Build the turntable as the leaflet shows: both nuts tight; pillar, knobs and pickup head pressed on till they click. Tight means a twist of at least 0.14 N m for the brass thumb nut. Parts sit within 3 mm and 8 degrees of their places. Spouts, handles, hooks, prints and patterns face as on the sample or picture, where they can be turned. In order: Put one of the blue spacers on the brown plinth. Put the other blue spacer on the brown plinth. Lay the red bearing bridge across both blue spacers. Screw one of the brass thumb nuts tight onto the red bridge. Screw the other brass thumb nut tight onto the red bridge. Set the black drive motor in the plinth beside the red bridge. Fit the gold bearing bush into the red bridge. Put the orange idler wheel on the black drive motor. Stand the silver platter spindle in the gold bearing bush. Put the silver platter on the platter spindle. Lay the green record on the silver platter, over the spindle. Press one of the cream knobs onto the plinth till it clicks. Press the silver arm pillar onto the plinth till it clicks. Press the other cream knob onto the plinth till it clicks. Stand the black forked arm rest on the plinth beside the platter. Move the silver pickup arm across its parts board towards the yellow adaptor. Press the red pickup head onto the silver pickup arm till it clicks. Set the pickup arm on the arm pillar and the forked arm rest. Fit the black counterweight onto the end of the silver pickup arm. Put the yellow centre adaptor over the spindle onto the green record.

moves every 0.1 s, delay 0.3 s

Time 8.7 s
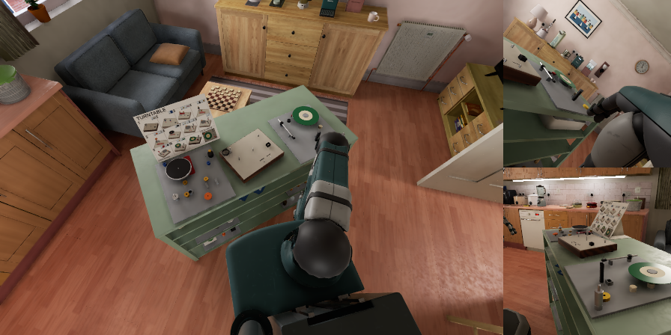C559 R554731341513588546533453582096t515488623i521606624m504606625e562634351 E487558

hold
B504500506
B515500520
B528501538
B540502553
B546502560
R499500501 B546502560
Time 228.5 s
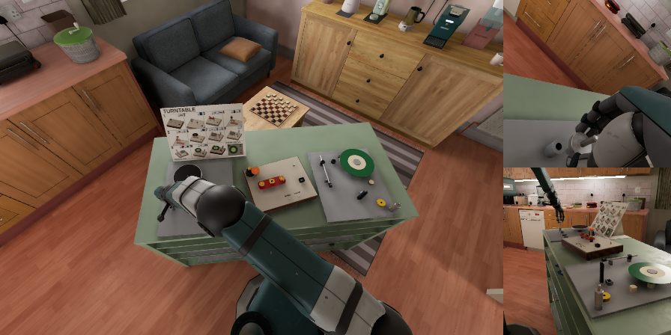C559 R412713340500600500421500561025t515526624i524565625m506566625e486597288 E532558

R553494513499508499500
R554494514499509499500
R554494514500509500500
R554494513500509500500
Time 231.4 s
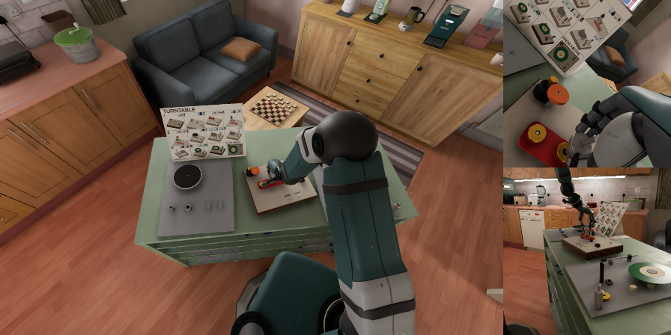C559 R523706367500600500481500598025t515526624i524565625m506566625e538571308 E532558

R500505500
R500505500
R501505500
R500504500
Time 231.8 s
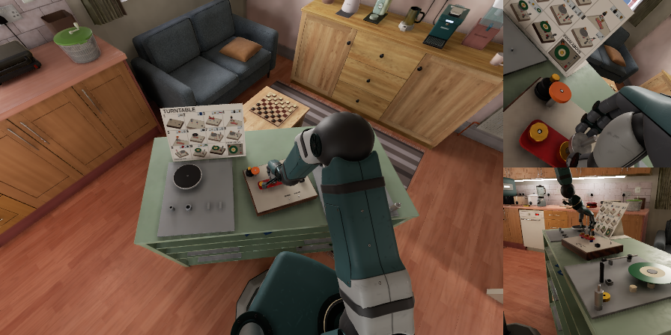C559 R523708367500600500481500598025t515526624i524565625m506566625e538573309 E532558

R500504500
R500505500
R500505500
R500504500
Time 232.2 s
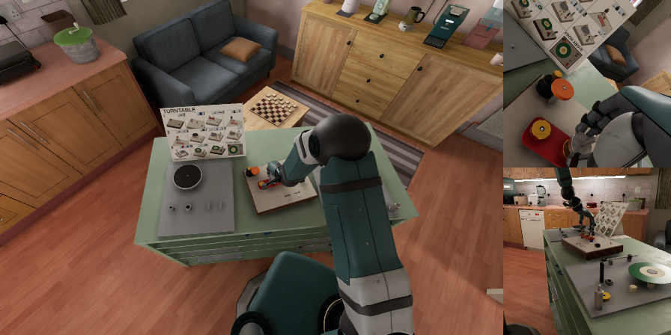C559 R522710367500600500481500598025t515526624i524565625m506566625e537575310 E532558

R500504500
R501505500
R501505499
R500504499
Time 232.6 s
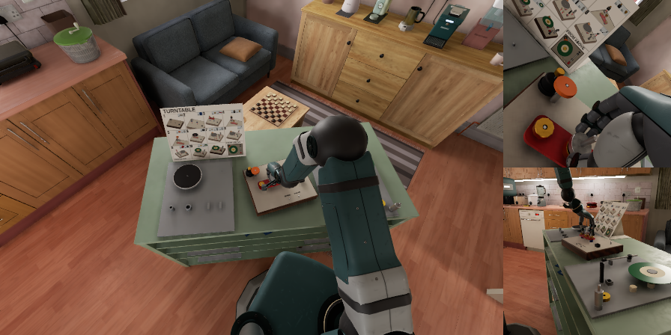C559 R522712367500600500481500598025t515526624i524565625m506566625e537577311 E532558

hold
hold
R500500500
hold
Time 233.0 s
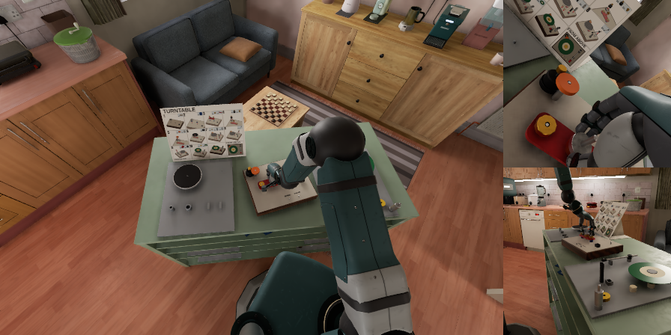C558 R523714367500600500481500598025t515526624i524565625m506566625e537578312 E532558

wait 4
Rt500507498i499496499m500497499
Rt500501500i500499500m500499500
Rt500498500i500502500m500502500
Rt500497500i500504500m500504500
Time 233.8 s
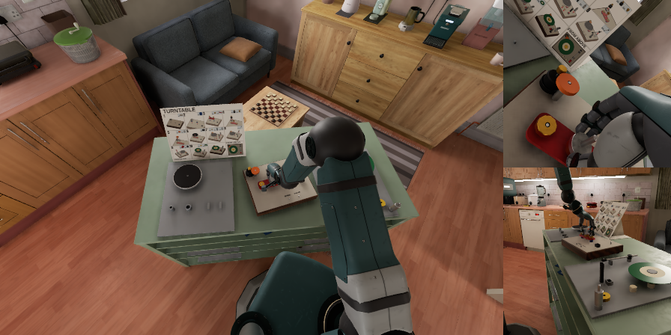C559 R523714367500600500481500598025t515526624i524565625m506566625e537578312 E532558

Rt500494500i500508500m500507500
Rm500507500
Rt500497500m500504500
hold
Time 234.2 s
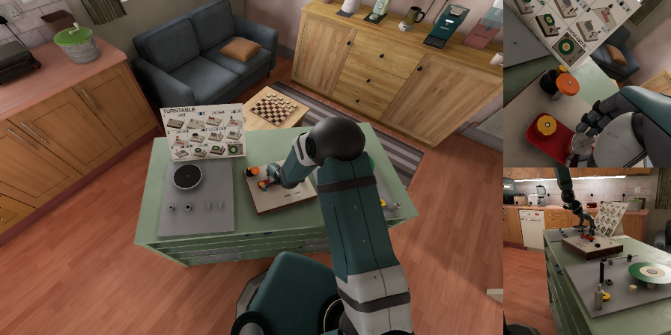C559 R523714367500600500481500598031t515523624i524568625m506569625e537578312 E532558

R501497500i500501500
R501492500
R500487500
R500486499
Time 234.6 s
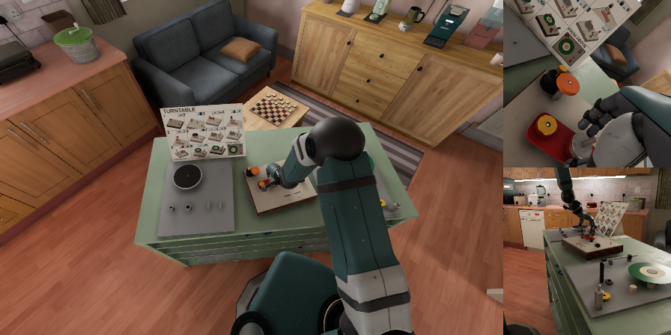C559 R523714367500600500481500598040t515519624i524574625m506574625e537578311 E532558

R500488500
R500494500
R500498500
hold
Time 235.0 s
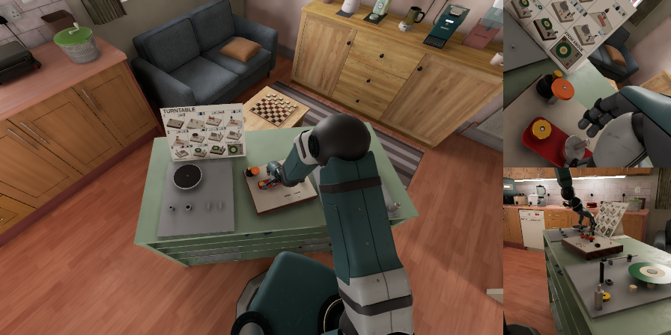C559 R523709367500600500481500598040t515519624i524574625m506574625e538573309 E532558

hold
R500499500
Re501500498
Re501501495
Re501503493
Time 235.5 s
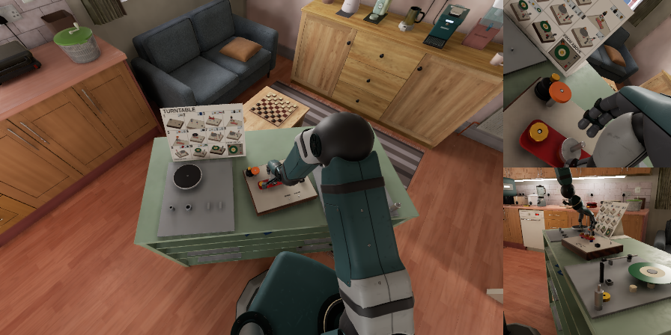C559 R523708367500600500481500598040t515519624i524574625m506574625e538573309 E532558

Re502503492
Re502503492
Re502503492
R500501500e501503494
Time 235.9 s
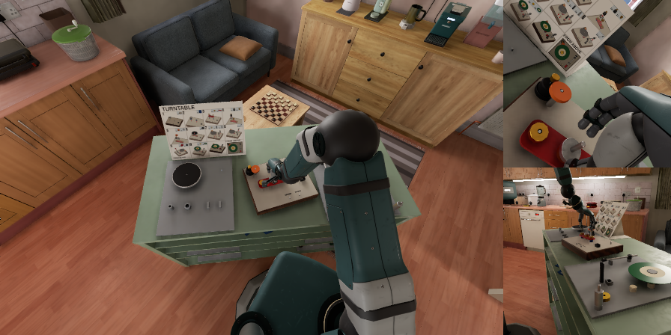C559 R523702367500600500481500598040t515519624i524574625m506574625e538569306 E532558

hold
hold
hold
hold
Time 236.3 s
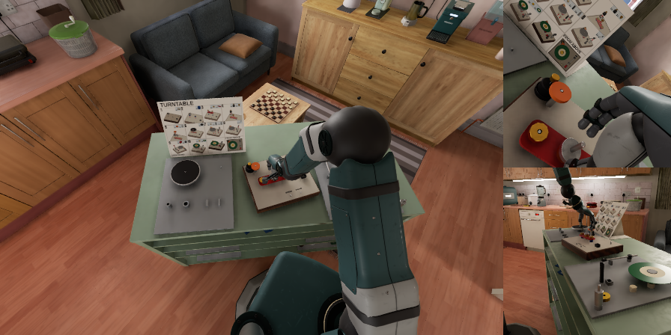C559 R523698367500600500481500598040t515519624i524574625m506574625e539565304 E532558

Ri500501500
Rt500493501i500511500m500505500
Rt500474500i499530496m500520499
Rt500457492i498544489m499539493
Rt499456484i497540485m498545486
Rt498469483i498527485
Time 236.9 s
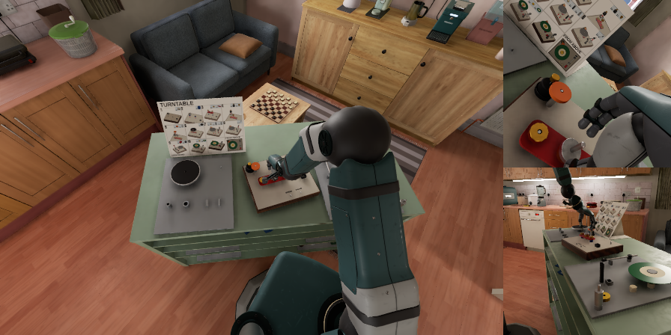C559 R522698367500600500481500598048t515515625i524580625m506577625e539565304 E532558

Ri499514491m499517491
Rt502494495m500509494
Rt502497497i500502498
R498499500
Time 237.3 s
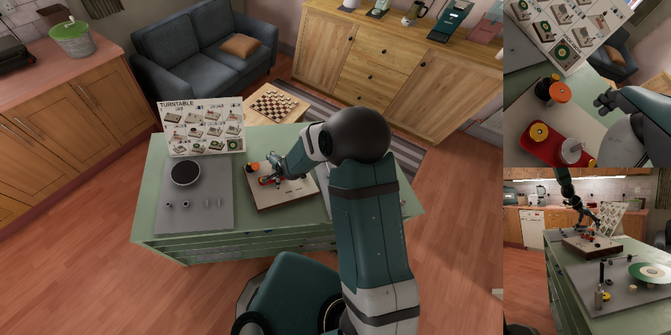C559 R522698367500600500481500598096t513468611i521626610m504623613e539565304 E532558

R490496501500498500500
R478494502500495500500
R464496504500492500500
R454500505501490500500
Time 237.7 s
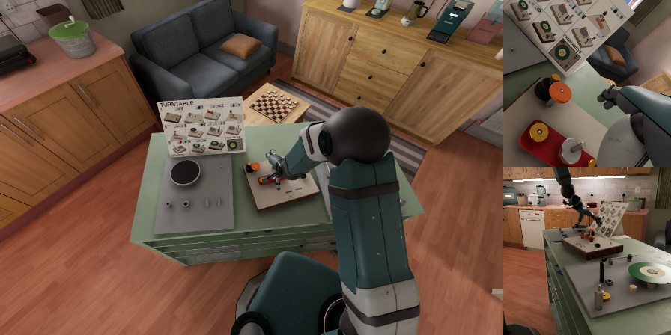C559 R522698367500600500481500598096t515463606i521630607m504630609e538565303 E532558

R449503505501490500500
R447504505500490500500
R446504505500490500500
R446505505500491500500
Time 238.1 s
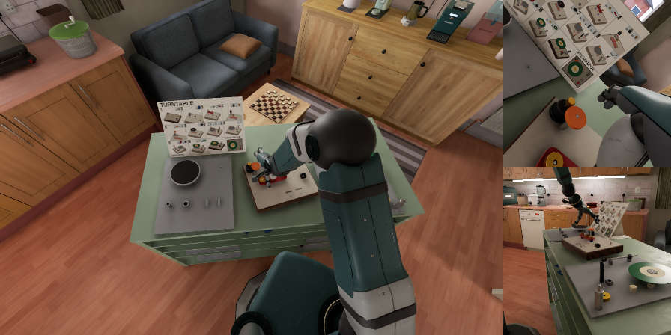C559 R506697369501600500469500595096t515463606i521630607m504630608e529567303 E532558

R446506505501491500500
R447506505501491500500
R447506505501492501500
R447506505501493501500
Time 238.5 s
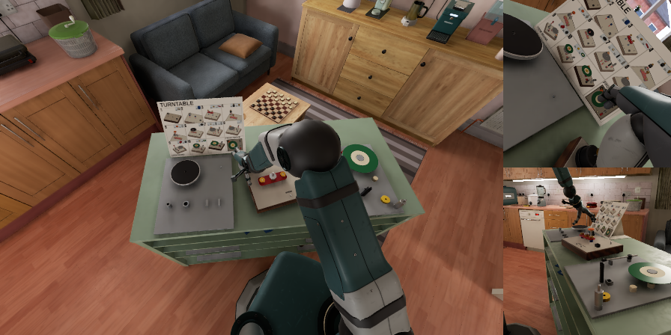C559 R483699372501600500455500590096t515463606i521630607m504630608e518574303 E532558

R447506504501493500500
R447506504501492500500
R447507505501493500500
R448508505501494501500
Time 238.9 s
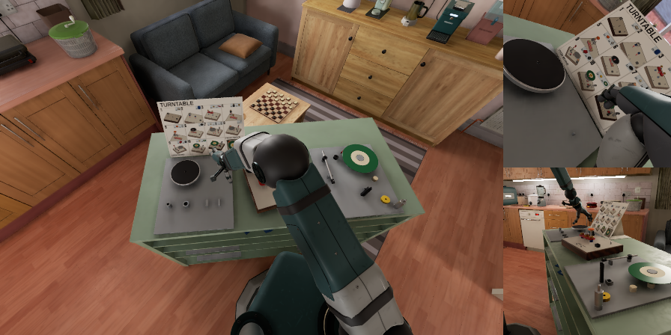C559 R460702374501600501445500583096t515463606i521630607m504630608e508584303 E532558

R450508505501494501500
R453508504501494500500
R460508503500495500500
R468509503500497501500
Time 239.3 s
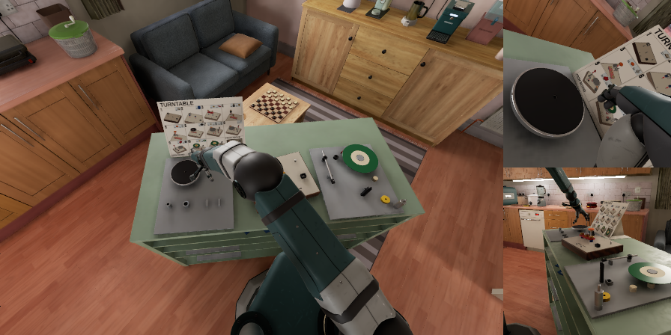C559 R440704376501600502437500578096t515463606i521630607m504630608e502595302 E532558

R479509503501498501500
R489508501
R495504500
hold
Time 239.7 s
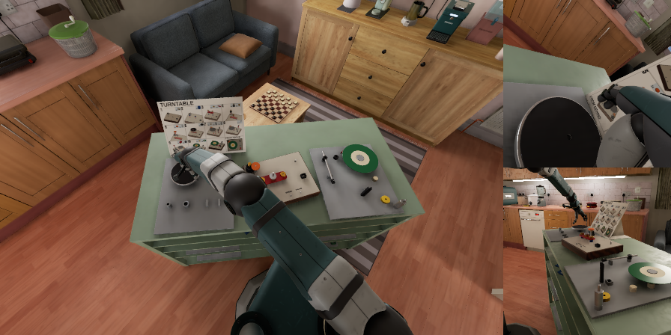C559 R422709378502600502432500573096t515463606i521630607m504630608e495616300 E532558

hold
R500501500
R500509500
R501517500
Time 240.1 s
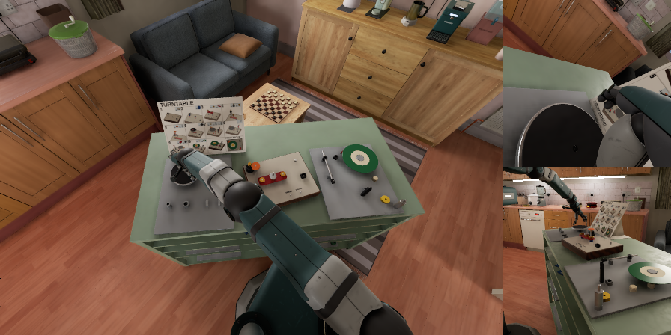C559 R420710379501600502431499572096t515463606i521630607m504630608e495619300 E532558

R501517500
R500513501
R500507500
hold
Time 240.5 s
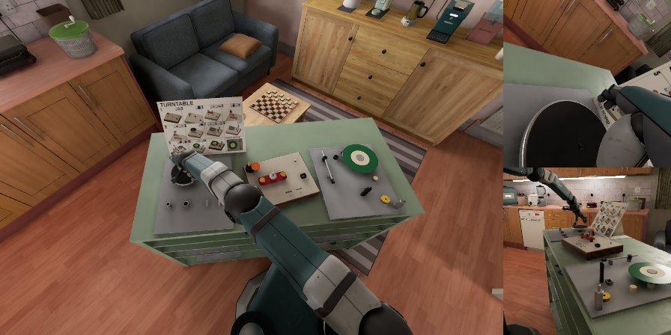C559 R420715379501600502431499572096t515463606i521630607m504630608e495625300 E532558

R500500500
hold
hold
Rt500504504i500495504m500495504
